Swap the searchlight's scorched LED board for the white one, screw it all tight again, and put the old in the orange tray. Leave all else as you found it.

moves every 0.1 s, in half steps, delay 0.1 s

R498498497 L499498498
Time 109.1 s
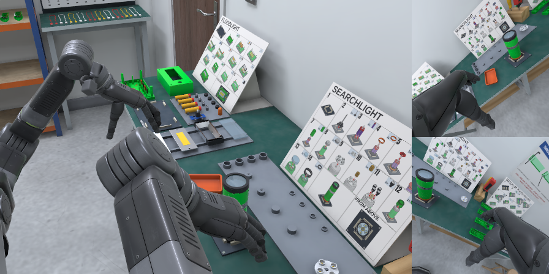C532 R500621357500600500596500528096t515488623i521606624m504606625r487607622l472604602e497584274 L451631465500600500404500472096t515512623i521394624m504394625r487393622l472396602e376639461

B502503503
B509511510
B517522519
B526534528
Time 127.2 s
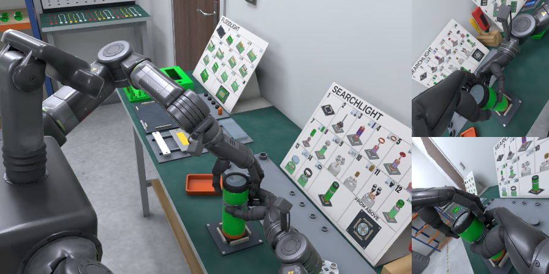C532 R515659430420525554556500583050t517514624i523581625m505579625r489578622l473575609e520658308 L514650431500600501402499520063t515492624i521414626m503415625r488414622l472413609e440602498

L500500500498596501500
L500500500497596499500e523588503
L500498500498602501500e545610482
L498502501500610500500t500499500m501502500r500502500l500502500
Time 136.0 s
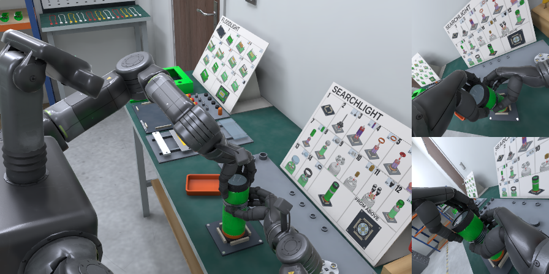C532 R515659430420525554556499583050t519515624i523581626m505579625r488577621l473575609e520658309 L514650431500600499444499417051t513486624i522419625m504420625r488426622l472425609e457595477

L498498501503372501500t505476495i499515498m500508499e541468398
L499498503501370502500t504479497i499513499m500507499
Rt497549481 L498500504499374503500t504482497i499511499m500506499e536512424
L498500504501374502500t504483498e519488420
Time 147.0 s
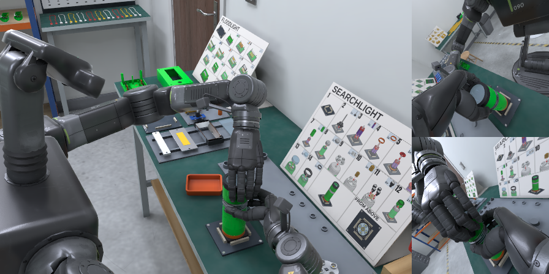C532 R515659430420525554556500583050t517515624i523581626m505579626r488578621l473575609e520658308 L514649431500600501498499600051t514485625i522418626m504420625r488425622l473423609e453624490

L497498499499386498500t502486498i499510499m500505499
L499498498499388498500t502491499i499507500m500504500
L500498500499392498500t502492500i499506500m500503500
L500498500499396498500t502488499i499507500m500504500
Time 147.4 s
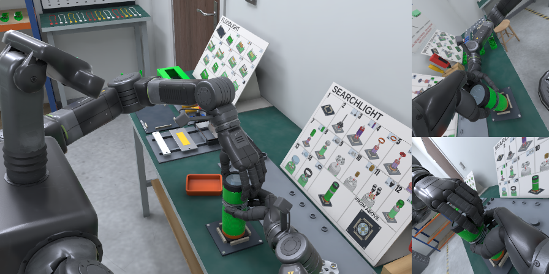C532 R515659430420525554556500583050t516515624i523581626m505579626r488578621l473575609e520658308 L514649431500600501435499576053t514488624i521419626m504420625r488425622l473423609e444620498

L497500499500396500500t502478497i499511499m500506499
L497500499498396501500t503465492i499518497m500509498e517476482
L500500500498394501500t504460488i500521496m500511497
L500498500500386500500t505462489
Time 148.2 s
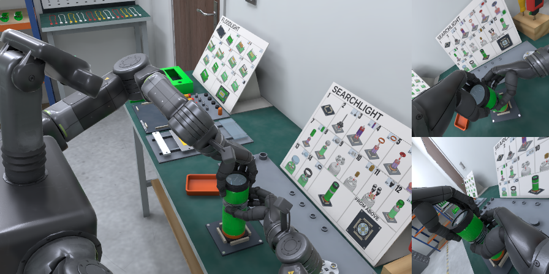C532 R515659430420525554556500583050t516515624i523581626m505579626r488578621l473575609e520658309 L514649431500600499428499431051t513486624i521419626m504420625r488426622l473424609e455599482

L501498502503396501500t504485498i499509499m500505499e523406395
L499498503503418501500t504488499i499507499m500504499e516440418
L499496503501452502500
L499494503498478501500t504481497i500510499m501506499
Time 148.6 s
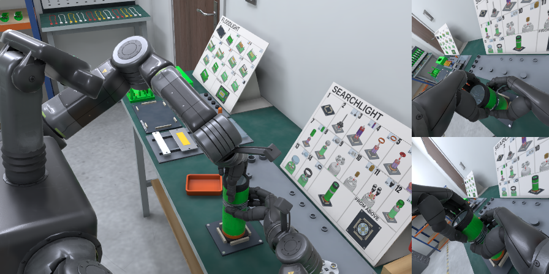C532 R515659430420525554556500583050t516515624i523581626m505579626r488578621l473575609e520658309 L514649431500600500477500403053t514488625i520419625m504421625r488426622l473424609e459586466

L499492503t505471494i500515498m501508498
L499492503500498500500t505462490i500519497m501510498
Lt505464491
Lt505466492m500510498
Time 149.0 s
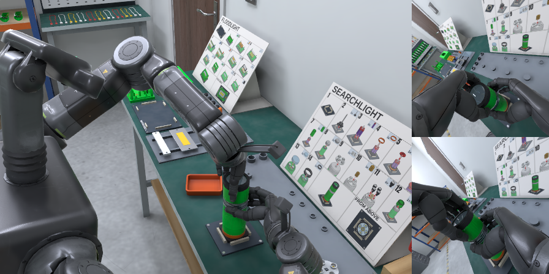C532 R515659430420525554556500583050t516515624i523581626m505579626r488578621l473575609e520658309 L514649431500600500479500402051t514486624i521419625m504421625r488426622l473424609e459586466

Lt505469493i499517498
Lt505473495i499515498m500508498
Lt504478497i499512499m500506499
L498496501t503483498i500510499m501505499
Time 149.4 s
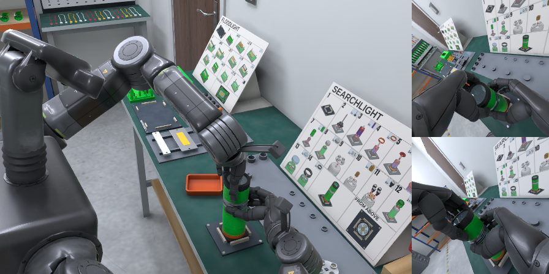C532 R515659430420525554556500583050t516515624i523581626m505579626r488578621l473575609e520658309 L514648431501600500480500402052t516487625i520419626m503421625r488426622l473424609e459586466

L498502501t502485498i500509499m501504499
L498504501t501490499i500506500m500503500
Rm500483495 Lt500497500i500501500m500501500
Lt501500500i500499500m500499500r500499500l500499500
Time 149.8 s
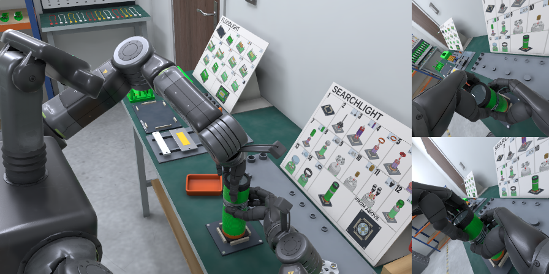C532 R515659430420525554556500583050t516515624i523581626m505579626r488578621l473575609e520658309 L514648431500600500480500402054t515488625i521419626m503421626r488426622l473424609e459587466

Lt500501500i500498500m500498500r500498500l500498500
Lt501501500i500498500m500498500r500497500l500497500
Lt501501500i500497500m500497500r500497500l500497500
Lt501506500i500495500m500495500r500492500l500492500
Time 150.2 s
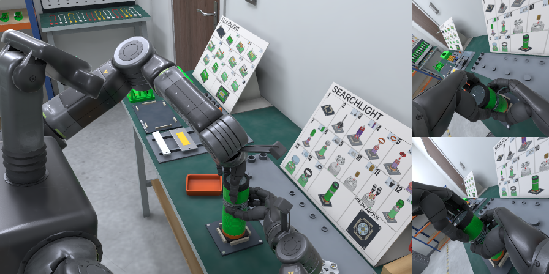C532 R515659430420525554556500583050t516515624i523581626m505579626r488578621l473575609e520658309 L514649431500600500480500402058t516490625i521416626m504418625r488424622l473421609e459587466

Lt500504500i500497500m500496500r500490500
Lt499502500i500499500r500492500
Lt499498500i500502500
Ll500499500
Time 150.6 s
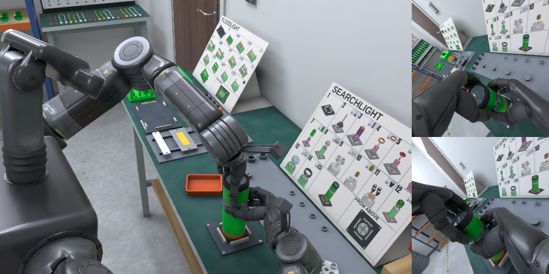C532 R515659430420525554556500583050t516515624i523581626m505579626r488578621l473575609e520658309 L514649431500600500480500402063t515493625i521415626m504415625r488414622l473414609e459587466

Li500501500
L498498501500514500500
L498498501500558500500l500499500e475492539
L498498501500602500500
L497498502500622500500l500499500e443506591
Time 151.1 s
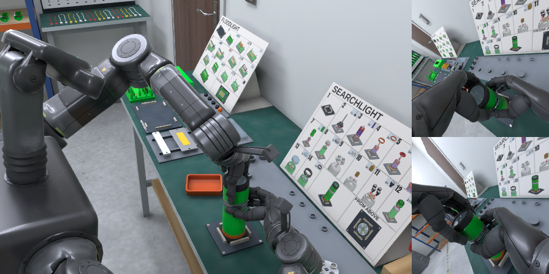C532 R515659430420525554556500583050t516515624i523581626m505579626r488578621l473575609e520658309 L514649431500600500446500416062t515492625i521415626m504415625r488414622l472413609e455586473

Rt497549480 L498500501500626500500
L497498499500624500500
L498498501500620500500e444550585
L498498501499610498500
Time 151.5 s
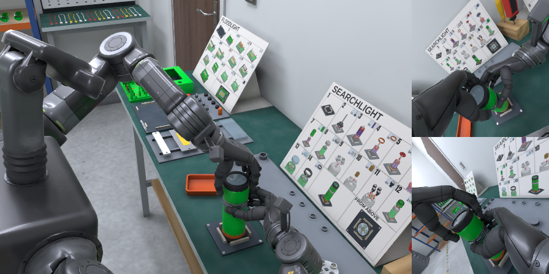C532 R515659430420525554556500583050t516515624i523581626m505579625r488578621l473575609e520658308 L514649431499600501401499485062t515492625i521415626m504415625r488414622l472413609e443593491

L498498501497604499500
L498500501498598501500
L501498502498596501500
L502498499497594499500e518586510
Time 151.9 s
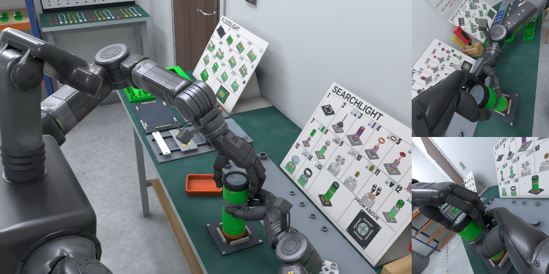C532 R515659430420525554556500583050t516515624i523581626m505579625r488578621l473575609e520658308 L514649431499600501411499545062t515492625i521415626m504415625r488414622l472413609e439601498

L500498500499600498500e542622493
L498502501500608500500i500499500m500501500l500501500e562624467
L498502501500616500500t500496500i500504500m500505500r500505500l500506500
Rt504550481r500494499 L497500499500622500500
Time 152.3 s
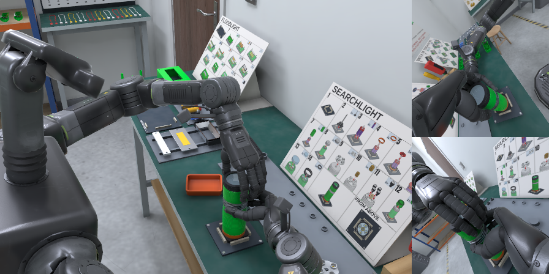C532 R515659430420525554556500583050t516515624i523581626m505579625r488578621l473575609e520658308 L514649431500600500473500596061t515492625i521415626m504416626r488415622l472415609e449625494

L497498499500594500500t500496500m500505500l500506500
L497498499500550500500t500501500i500504500m500504500r500505500
Lt500500499i500500499m500501500r500505500l500503500
Lt501479497i500510499m501505499
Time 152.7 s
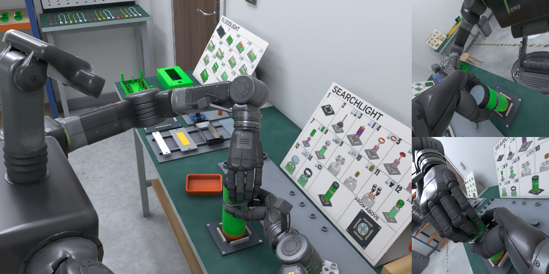C532 R515660430420525554556499583050t518515624i523581626m505579625r488577621l473575609e520658308 L514649431501600499515501599056t515491625i521419626m504420626r488422622l472421609e457626486

Lt503459490i500518497m501509498
Lt504450483i500526495m501514496
Lt504454485
L499498498501492502500i498528494m500518496r500504500l500504500
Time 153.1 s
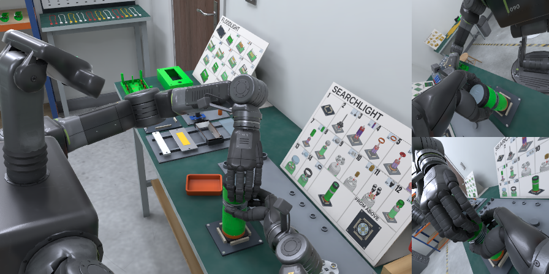C532 R515660430420525554556499583050t518514624i523581626m505579625r488577621l473575609e520658308 L514649431500600500515500599051t515485624i522419625m504419625r488423622l472422609e457626486

Rt501550481m499484496 L499498498501462502500t504461488i498524495m500516496
L499498498500430500500t503468492i498519497m500512497l500503500
L498498501499404498500t503476495i499514498m501509498e444492558
L501498502499388498500t510485498i497509499m500507499
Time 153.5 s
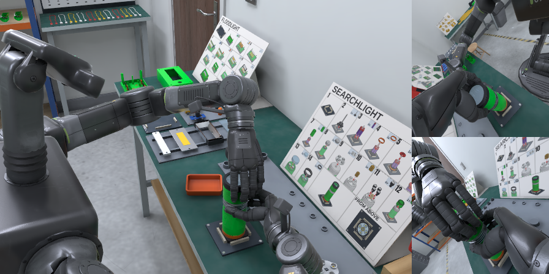C532 R515659430420525554555499583050t518515624i523581626m505579625r488577621l473575609e520659309 L514649431499600500475499597050t506485623i523420625m504420625r488427622l472425609e450626493

L501496502500384500500t515490500i497507499m500506499
Rt500550481 L496496500500388500500t515494501i496506500m500504500
L493496497499392498500t514496501i498505500m500502500
L492498495499394498500t510496501i499504500m500501500e499466498
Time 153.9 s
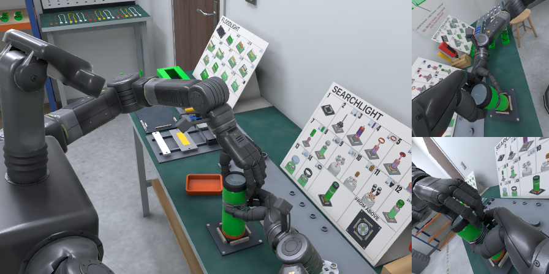C532 R515659430419525554555499583050t518514624i523581626m505579625r488577621l473575609e520659308 L515649432499600501420499560051t508487624i521419625m504422626r488427622l472425609e443621499

L496498498499390498500t510490500i499507500m500504499
L498498497500384500500t509481498i499512499m500506499
L498498501502378499500t507470494i499517498m500510498
L498498501502374499500t507461490i499521496m500512497e563452427
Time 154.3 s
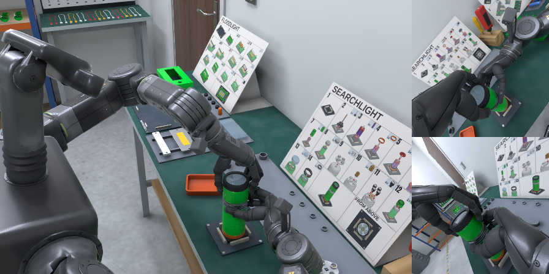C532 R515659430420525554555499583050t518515624i523581626m505579625r488577621l473575609e520659309 L514649431499600499402499478052t512487624i521420626m504421626r488427622l472425609e449611493

L500498500502376499500t510464491i499520496e556422412
L499496498502396499500t517471494i497517497m500509498e537404414
L501494497502422499500t523480497i497512498m500506499e520410422
Rt503550481r500494499 L502492496499454498500t521488500i497509499m500502500
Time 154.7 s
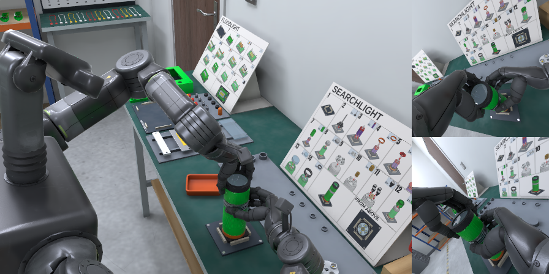C532 R516659429420525554555499583050t517514624i523581626m505579625r488577621l473575609e520659309 L513649432499600500436499423042t502481623i522421626m503426625r488427622l472425609e456600481

L505492497t518494501i498507499m500499500
Lt515499501i500504499m501497500
L505494497t514500501i500503500
L504494495t511499501i501503500m500498501
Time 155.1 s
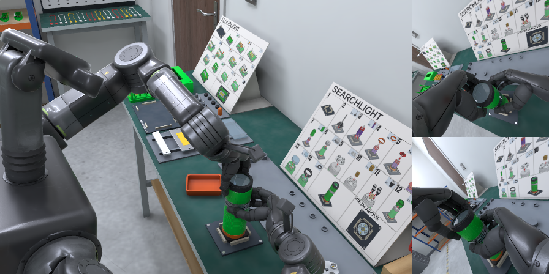C532 R516659429420525554556499583050t519515624i523581626m505579626r488577621l473575609e520658309 L513648432499600499447499415047t509484624i519420625m504425625r488427622l472425609e457593476

Lt509499500
Lt508499500i502503500
Lt506494499i501506499m500501499
L501496497500500500500t506486499i501508499m500503499
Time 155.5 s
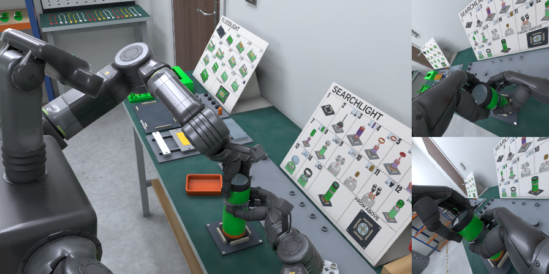C532 R516659430420525554556499583050t519515624i523581626m505579626r488577621l473575609e520658309 L514648432500600499447499415052t513488624i520419626m503423626r488427622l472425609e457593476

Lt506477497i500513498m500506498
R493510500t500527494i498485498m500492498r500497500 L501494497t506466493i500519497m501509498e499488491
R493506500t500499500i500499500m500499500r500499500 L498488497t506468493e493478492
R493502500i500501500m500501500r500501500l500501500 L498476497t506470494r500501500l500501500e489468490
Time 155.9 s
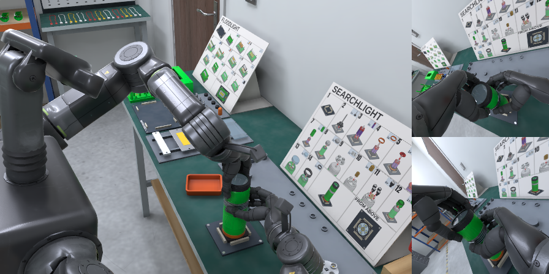C532 R516659429420525554556499583052t519514624i523582626m505580626r488577621l473575609e520659308 L514648431499600500448499415050t514486624i520419625m503423625r488427622l472425609e456592475

R493498500t500499500i500501500m500501500r500502500l500502500 L498460497t506474495i500516498m500508498e487464489
R493492500t499499500i500502500m500502500r500502500l500503500 L498440501501504497500t504479496i500514498m500506498e483462492
Rt499498500i500503500m500503500r500503500l500504500 L495434503500510500500t501484498i500511499m500504499e479468501
R497494502t498491500i499508500m499508500r500509500l500510500 L506442522500520500500t499488498i500509499m500503499
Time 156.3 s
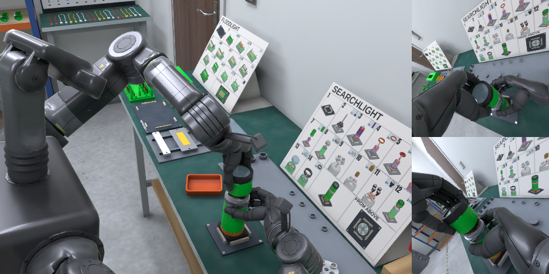C532 R515659429420526554556500583056t519511624i523584626m505582626r488580621l472577609e520658308 L514640431500600500446500416050t518486625i520419625m503424625r488428622l472426609e454586474

Rt498492500i498510500m499510500r500512500l501509500 L526456550500532500500t499490499
Rt497496500i498506500m499506500r500508500 L543482579500542500500i500510499
Ri499500500m500500499r500501500 L549508592500552500500t500484498i500512499m501504499
R503496498t498502500i500496500m500497500l500502500 L550526594499558498500t500478497i500514499m501505499
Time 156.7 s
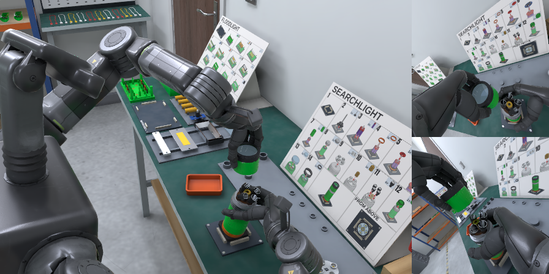C532 R515659430420526554556500583072t516505624i521592626m504590626r488590621l473587609e520657308 L521634444499600500424499435051t517487625i520419625m503424625r488428622l472426609e446588485

R513492490i500495500m500497500 L550532594499562498500t501476496i500515498
R522486482l499502500 L550532594499566498500m500506499
R529484478 L550532594501568497500t501479496i500515498
R534478475l500501500 L550536594501566497500t501480497i500514499m500506499
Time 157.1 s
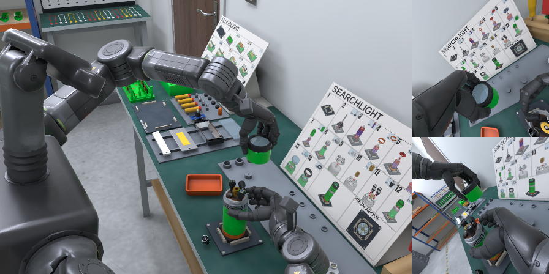C532 R519657427420526554556500583067t515506624i521588626m504588626r488588621l472589609e520656307 L532640463499600500403499474050t516486625i521419625m504424625r488428622l472426609e440601497

R542472472 L549540592499564498500t501482498i500512499m500505499
R536466474 L544554581499560498500t501483498
R525464483 L536574567499554498500t501484498
R509466492 L523592542502544499500t501485498
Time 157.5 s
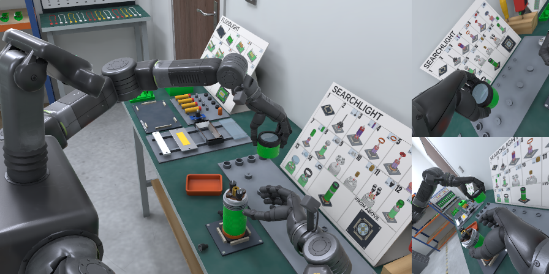C532 R526652422420526554556500583066t515506624i521588626m504588626r488588621l473589609e520655305 L540649478499600499401499512050t516486625i521419626m503424625r488428622l472426609e440611500

R502468496 L511600522502534499500m500504499e511562495
R499476498 L501598506502522499500t501486498i499512499e506554499
R497488499e505490501 L497586502e500546500
L497568499i499511499m501504499e497536499
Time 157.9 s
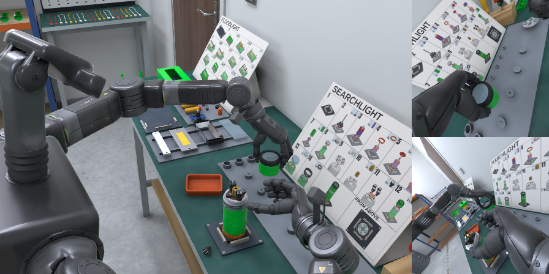C532 R527647421420526554556500583066t515506624i521588626m504588626r488588621l473589609e521652305 L542671483499600500405499532050t516487625i521419626m503424625r488428622l472426609e443626499

L497546499t501484498i500512499
L497528499t501482498m501505499
L497514499t501481497i500513498
L497506499
